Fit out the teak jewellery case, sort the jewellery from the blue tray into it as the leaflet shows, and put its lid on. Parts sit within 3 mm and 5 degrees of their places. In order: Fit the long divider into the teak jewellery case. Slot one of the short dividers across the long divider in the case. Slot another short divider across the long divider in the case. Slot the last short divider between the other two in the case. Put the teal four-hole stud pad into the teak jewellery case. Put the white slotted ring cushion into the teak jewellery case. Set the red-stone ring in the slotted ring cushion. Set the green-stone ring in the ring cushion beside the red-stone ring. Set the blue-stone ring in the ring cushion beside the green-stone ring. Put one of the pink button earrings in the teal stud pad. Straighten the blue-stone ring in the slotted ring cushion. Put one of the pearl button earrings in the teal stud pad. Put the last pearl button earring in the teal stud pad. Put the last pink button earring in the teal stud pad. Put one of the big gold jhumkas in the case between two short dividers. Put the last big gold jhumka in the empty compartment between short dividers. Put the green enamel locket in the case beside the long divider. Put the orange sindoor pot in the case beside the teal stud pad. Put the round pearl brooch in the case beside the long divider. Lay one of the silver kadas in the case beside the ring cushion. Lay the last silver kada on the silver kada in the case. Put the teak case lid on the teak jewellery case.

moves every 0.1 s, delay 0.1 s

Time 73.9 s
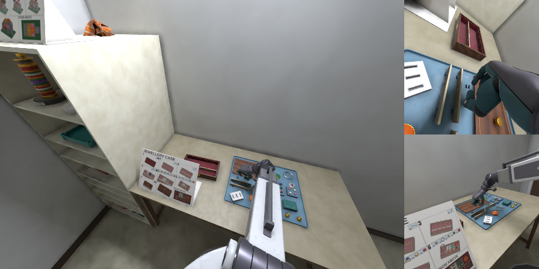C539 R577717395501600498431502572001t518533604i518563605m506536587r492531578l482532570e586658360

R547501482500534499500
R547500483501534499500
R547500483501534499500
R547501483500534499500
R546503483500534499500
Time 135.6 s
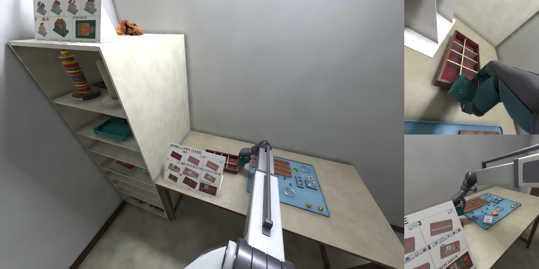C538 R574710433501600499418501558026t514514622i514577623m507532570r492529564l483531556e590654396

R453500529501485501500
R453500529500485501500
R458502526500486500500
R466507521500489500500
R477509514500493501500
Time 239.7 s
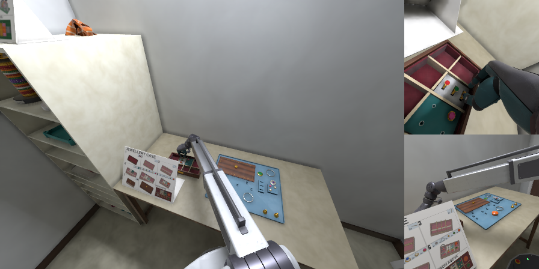C539 R461719447501600500404501529004t515531622i516562622m507537587r491531578l482532570e494662420

hold
R500502501
Rt501508498
R500501500t501508498
hold
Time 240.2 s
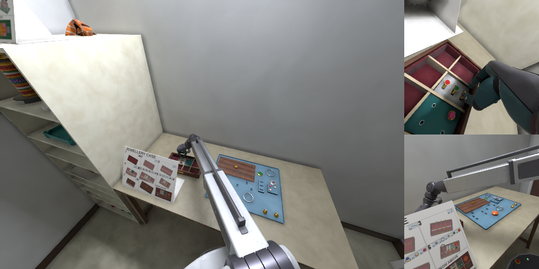C539 R461719447501600499404501529003t515532622i516562622m507537587r491531578l482532570e494662420

R500501500
R500501500
hold
hold
hold
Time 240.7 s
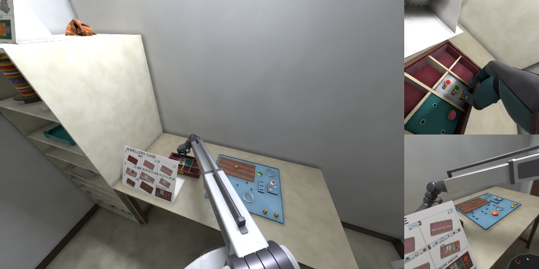C539 R462719447501600500404501529001t515534622i516562622m507537587r491531578l482532570e494662419

R500500500
Rt501505499
R501499500
R502499500t501503499
R503499500
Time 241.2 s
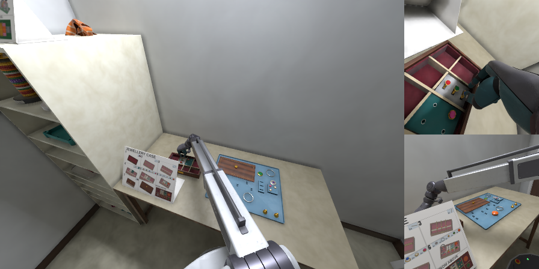C539 R462719447501600500404501529000t515536621i516562622m507537587r491531578l482532570e495662419

R505499499t500499500
R506500499t500496501
R505501499t499495501
R503501500
R502500500
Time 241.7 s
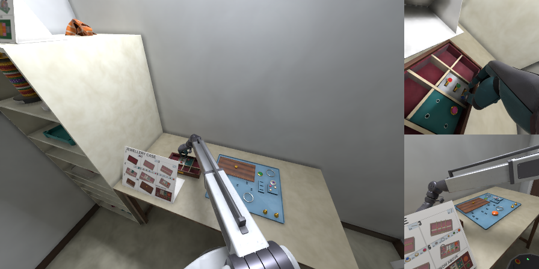C539 R464719446501600500404501529000t515534621i516562622m507537587r491531578l482532570e497662418

hold
hold
hold
R505499500499500497500t500497500i500502500
R509499499498500493500
R511499498497500491500
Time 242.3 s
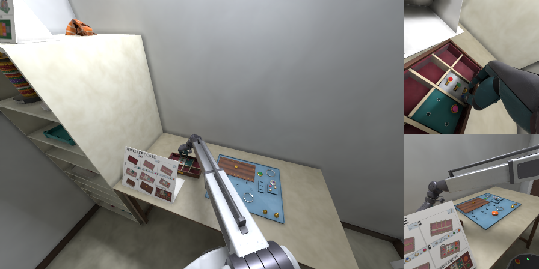C539 R465719446502600499404503529002t515533621i516562622m507537587r491531578l482532570e497661418

R510500497497500491500
R507502499
R503503500500500498500
R501503500
R500503500
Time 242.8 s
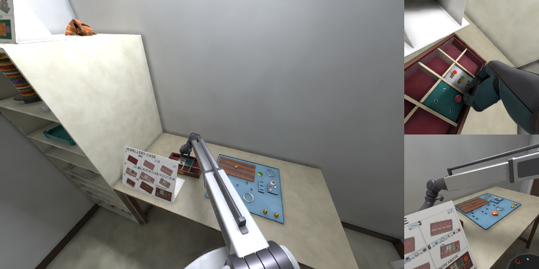C539 R469719445514599496405514529005t515530621i516564622m507537587r491531578l482532570e495659419

hold
hold
hold
Ri499501500
hold
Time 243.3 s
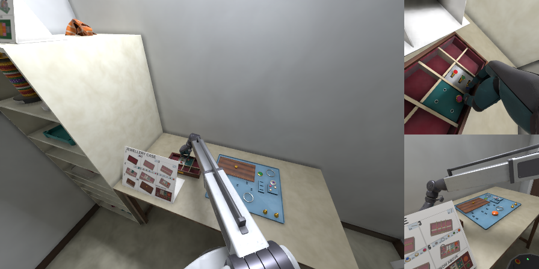C539 R469720445514599496405514529005t515530621i516564622m507537587r491531578l482532570e495660419

R500502501i499502500
hold
hold
R500501501
R499501501i500502500
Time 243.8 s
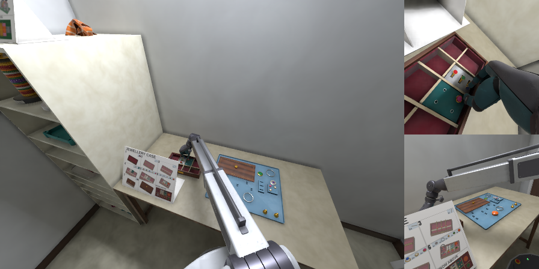C539 R469720445514599496405514529005t515530621i516563622m507537587r491531578l482532570e495660419

R498501501i500501500
R498501501i500499500
R498501501i500498500
R498501501i500497500
R498501501i500497499
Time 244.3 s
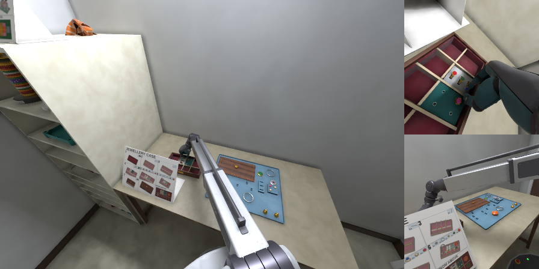C539 R468720445514599496405514529004t515530621i516561621m507537587r491531578l482532570e494660419

R498501501i500497499
R498501501
Ri500499500
R499500501i500499500
R498501501
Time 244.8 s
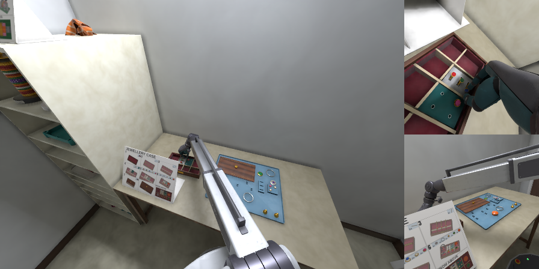C539 R467721445514599496405514529001t515530621i517556620m507537587r491531578l482532570e493660420

R498501501500500501500
R499502501500500502500
R500502501501500502500
R500501501501500502500
R500502500501500503500i499504501
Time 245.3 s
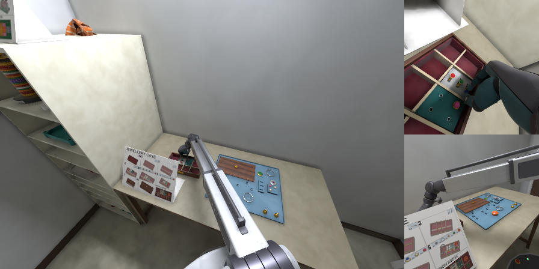C539 R466721446511599497405512529000t515530621i517553620m507537587r491531578l482532570e493661420

R500502501501500504500
R500502501501500503500i499505501
R499502501501500503500i499506502
hold
hold
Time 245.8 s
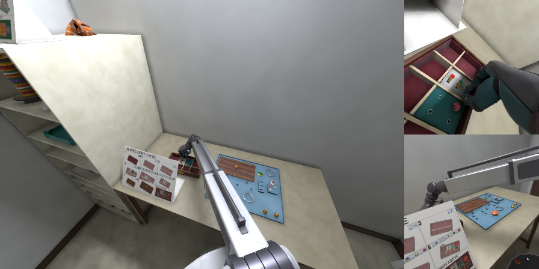C539 R465721446506600498405506529000t515530621i518551619m507537587r491531578l482532570e495663419

Ri498508502
Ri498509502
R500500501500500501500i498510502
R501501500501500504500i498511503
R502501500502500507500i498509502
R503501500502500508500i499505501
